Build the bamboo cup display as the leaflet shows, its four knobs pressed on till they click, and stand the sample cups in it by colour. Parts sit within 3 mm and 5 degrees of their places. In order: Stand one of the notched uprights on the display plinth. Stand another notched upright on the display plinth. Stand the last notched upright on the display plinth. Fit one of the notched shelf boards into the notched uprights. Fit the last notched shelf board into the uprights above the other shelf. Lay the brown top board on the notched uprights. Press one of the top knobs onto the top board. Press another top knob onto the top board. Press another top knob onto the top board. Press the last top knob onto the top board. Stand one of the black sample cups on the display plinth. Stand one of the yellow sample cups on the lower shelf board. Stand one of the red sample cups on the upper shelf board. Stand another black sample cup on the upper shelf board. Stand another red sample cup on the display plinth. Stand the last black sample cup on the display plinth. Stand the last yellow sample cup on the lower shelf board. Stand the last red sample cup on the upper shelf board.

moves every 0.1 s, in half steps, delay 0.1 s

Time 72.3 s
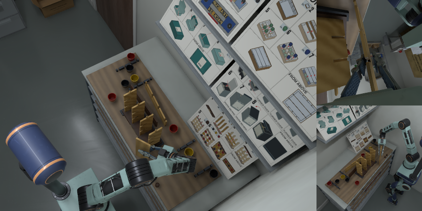C564 R505887372429560538453501412022e492785319

R494486502483500466500
R496488501481500466500
R496490501481500466500
R496492501481500466500
R494494502483500466500
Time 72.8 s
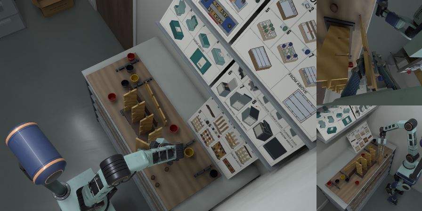C564 R504884373451583527453501412022e475776318

R496496501483500466500
R496496501481500466500
R497498503481500466500
R496500501481500466500
R496502500481500466500
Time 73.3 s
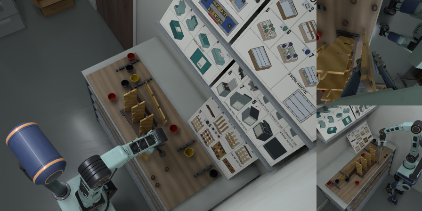C564 R503883373483598510453501412022e456771314

R496504501481500466500
R496506501483500466500
R496506501483500466500
R496506501481500466500
R499510503481500466500
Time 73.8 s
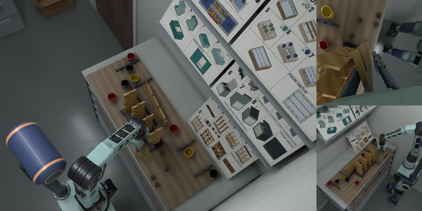C564 R501884374515599493453501411022e451771314

R499512503483500466500
R496514501483500466500
R496520501483502466500
R497528503482502464500
R498534505483500466500
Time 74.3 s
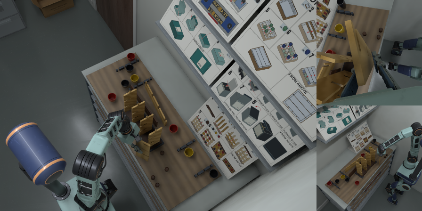C564 R500889374545586476453501412022e456773326

R497540503483500466500
R497544503484500468500
R497540503484500469500
R499524503491500482500
hold
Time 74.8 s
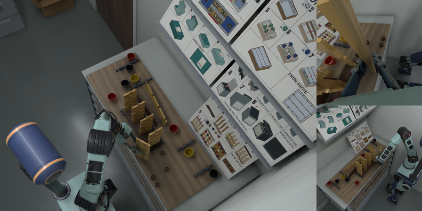C564 R499900375568564464453500412022e461784350

hold
R499500498500500500478
R500500500500500500500
R500500500
hold
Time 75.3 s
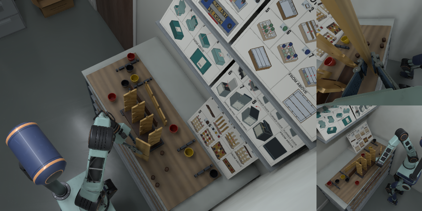C564 R499900375569563464453501412008e461784350

hold
hold
hold
hold
R495478498498498501500
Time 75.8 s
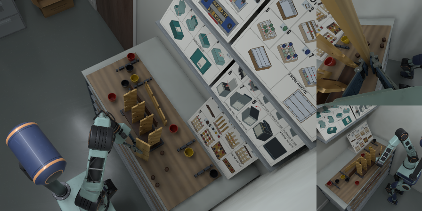C564 R499900375569563464453501412007e461784350

R488460496494496500500
R476464494482492498500
R468480495471488498500
R466492500467486497500
R467496502467486497500
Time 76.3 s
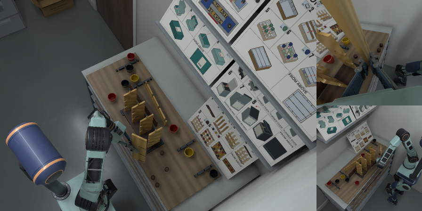C564 R492893374573556460462485409007e458784351

R470498505465484498500
R471502509468484499500
R473506512468484499500
R475508513468484499500
R477510517468486499500
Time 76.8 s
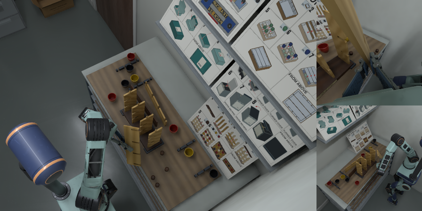C564 R484894377580542456475456414007e455793364

R480512520469486497500
R482514521469484497500
R483514523468484499500
R484516525468484499500e468540535
R486520526468484499500e453538530
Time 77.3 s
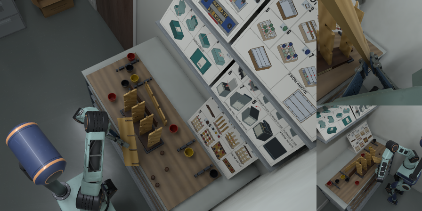C564 R479898383587526458486431429007e450805376

R487518528470484498500e450536527
R490518529470484498500e453536524
R492520531468484499500e454536521
R494522530468484499500e454538519
R496520529470484498500e454534515
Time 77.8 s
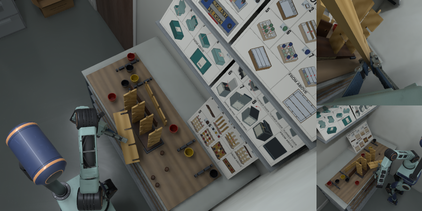C564 R477904391593513465494412452007e437816383

R498520529470484498500e455532510
R500518528468484501500e458530507
R500518530468484499500e459528504
R502516529468482499500e461528504
R506516528468484499500e465524502
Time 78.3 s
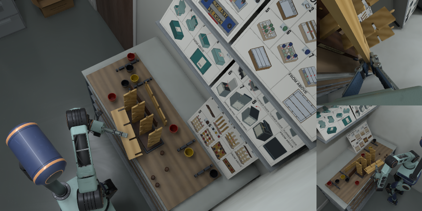C564 R477908398597504475498403477007e427824385

R509516529470484500500e478522504
R510514526474486499500
R506508515485490499500
hold
R500498500
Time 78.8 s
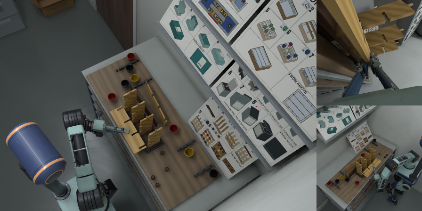C564 R479912404599499487498400499007e422830386

hold
hold
hold
R513500506499498503500
R525500514498496507500
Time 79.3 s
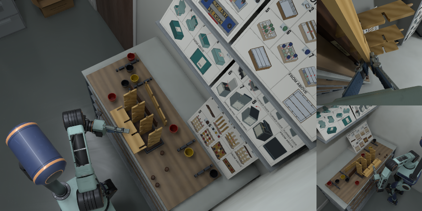C564 R480912405599500488499400499007e423829386

R535500521498496507500
R539500524
R536500523
R530500519
R522500513
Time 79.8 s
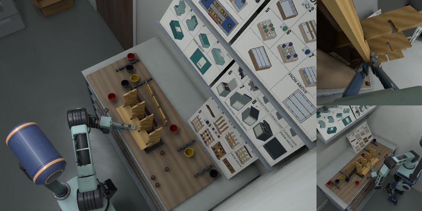C564 R489912410599503489503400500007e429828387

R517498511
R517498511
R519500512
R522500513
R523500515
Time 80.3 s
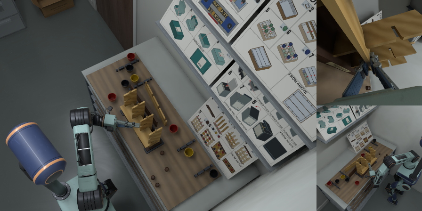C564 R495912414599502489502400500007e431828388

R523500515
R522498513
R514498508
hold
hold
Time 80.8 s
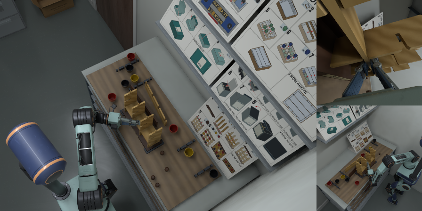C564 R499912417599503490503400500007e433829389

hold
R500500500500500500515
hold
hold
hold
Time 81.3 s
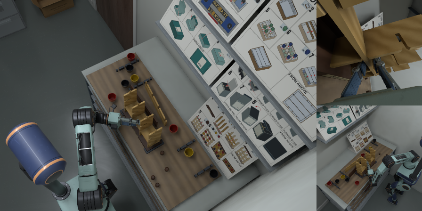C564 R499912417599502490502400500022e433829389

R496500501500500500514
R475500503
R453500505
R440500505
R434500507
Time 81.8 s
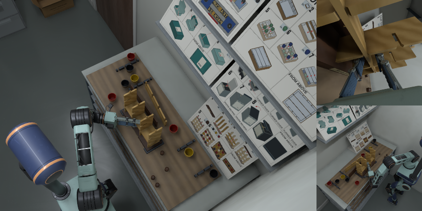C564 R492912417599502490502400500036e431830388

R434500507
R434498505
R431500491
R430500477e455502487
R444500470e448496481
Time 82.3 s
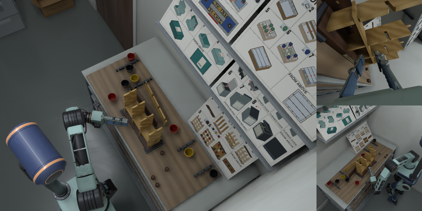C564 R471912416599503490503400500036e419832386

R460500472e462494484
R481500484e485498493
hold
hold
hold
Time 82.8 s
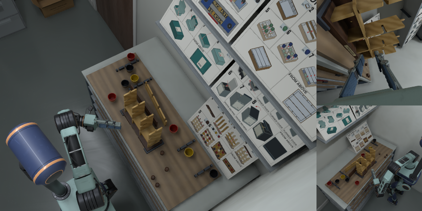C564 R466912412599502490502400500036e414831384

R500500500 B499501500
B499503500
B499506500
B499510500
B498513500
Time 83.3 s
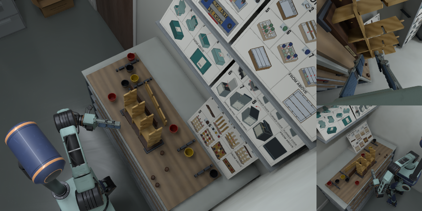C564 R464911414599502490502400500036e412831386

B498515500
B498518500
B497521500
B496524500
B496526500
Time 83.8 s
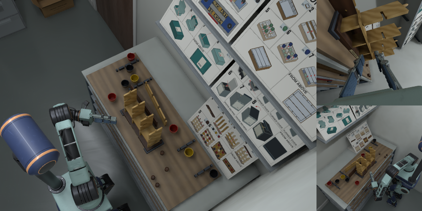C564 R457912422599502490502400500036e405831394

B496529500
B496531500
B496532500
B495533500
B495535500
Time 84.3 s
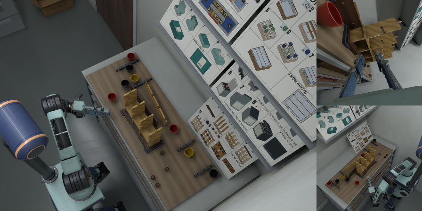C564 R446911435599502490503400500036e394831407

B495537500
B495538500
B494538500
B494538500
B495539500
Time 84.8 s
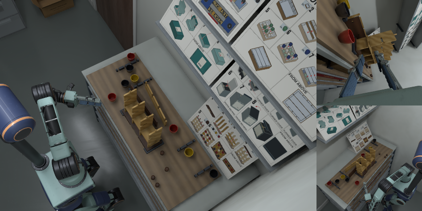C564 R433912449599502490502400500036e382831420

B495539500
B494538500
B494537501
B495537501
B495535500
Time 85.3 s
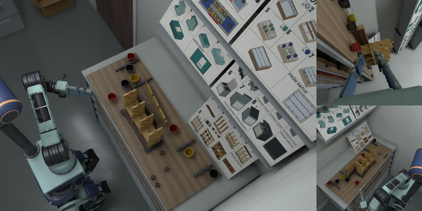C564 R417912467599502490502400500036e365831439

B495534499
B496532500
B496530500
B496528500
B496526500
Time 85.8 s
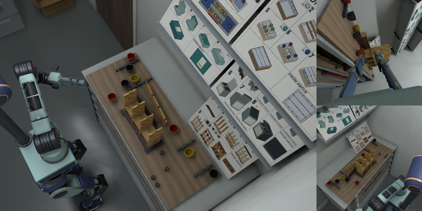C564 R407912479599502490502400500036e356831450

B497523500
B497520500
B497518500
B498515500
B499512500
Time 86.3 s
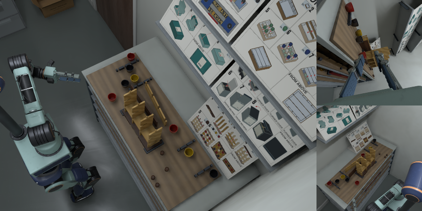C564 R398912489599502490502400500036e347831460

B499509500
B499506500
hold
hold
hold
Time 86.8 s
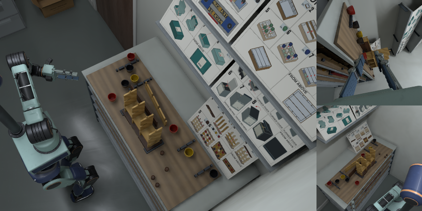C564 R397912491599502490502400500036e345831462

hold
hold
R518490496512510498488
R535480491524520495500
R546480492528522494500
R548482491527522492500
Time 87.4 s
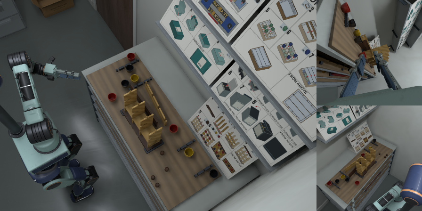C564 R402909490598502481500401489024e349830463

R553482489528524494500
R557482487528524494500
R562482488528522494500
R565486487528522494500
R569486485528522494500
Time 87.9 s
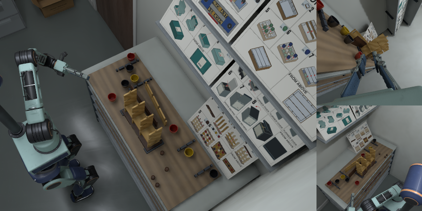C564 R417904486592504460488407464024e359828465

R572486486528522494500
R576486487527524492500
R575490485528522494500
R579492484528522494500
R579490484528522494500
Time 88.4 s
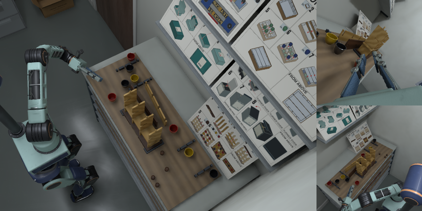C564 R438901482581512443473421445024e373825466

R582492487528522494500
R584492486528522494500
R582496485528522494500
R581496483527522492500
R581496483528522494500
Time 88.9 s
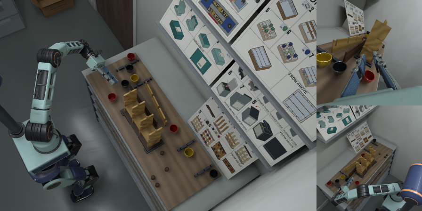C564 R461899478567524430454439435024e389825465

R580498485528520494500
R580500485528522494500
R577502484528522494500
R577502484528522494500
R574502486527520492500
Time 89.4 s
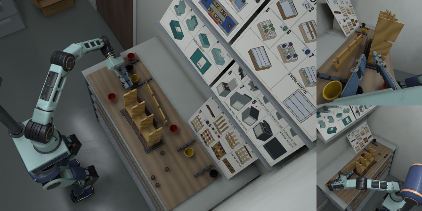C564 R483898474553540425437460434024e406827462

R574504486527522492500
R569506485528522494500
R564508487528520494500
R560510489530520493500
R555512488527522492500
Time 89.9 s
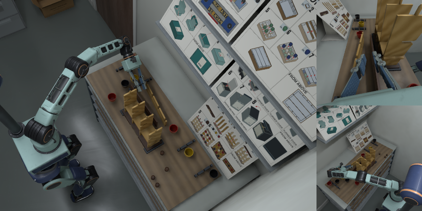C564 R502900470540556428421481442024e422833456

R555510486527522492500
R551514488526520495500
R545514490524518495500
R528512494516510496500
hold
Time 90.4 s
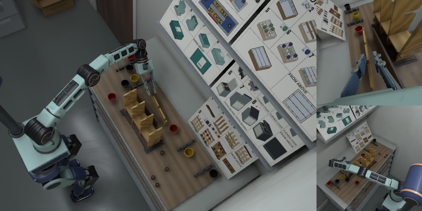C564 R515903467530570435411497455024e432840451

R501498502
hold
hold
hold
hold
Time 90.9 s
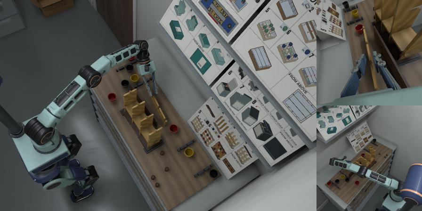C564 R516903466530571437410499456024e433839450

hold
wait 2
R506526493499502498500
R512554485499502496500
R514570480499500498500
R510568481
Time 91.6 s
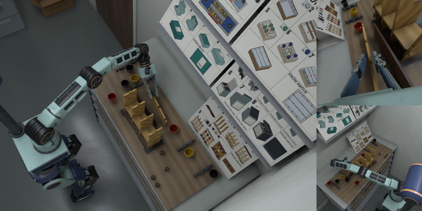C564 R518913464531570436410500457024e434843450

R508556486
R505538492
R502520495
hold
hold
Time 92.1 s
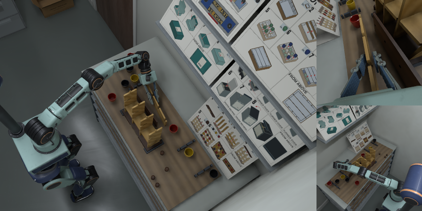C564 R519922461531571436410500457024e435846450

R500498500502500499476
hold
R500500500500500500500
hold
hold
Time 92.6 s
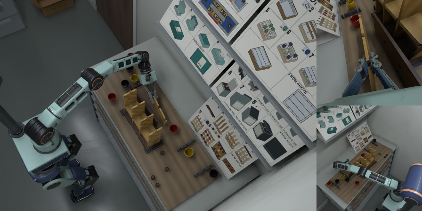C564 R519922461531571437410500457008e435846450

hold
hold
hold
R500476500
R500448500
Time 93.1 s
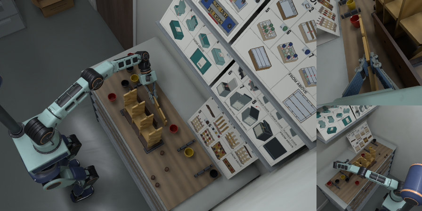C564 R519921461531571437410500456007e435844450

R494422500
R482414498
R475404501
R470398500
R466398500
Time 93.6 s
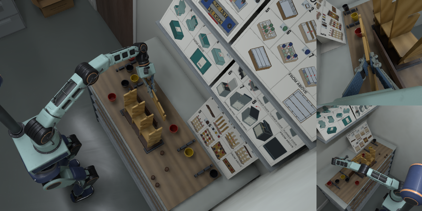C564 R514896461531571437410501456007e429826448

R464398501
R461400504
R458400507
R455404510
R451406512
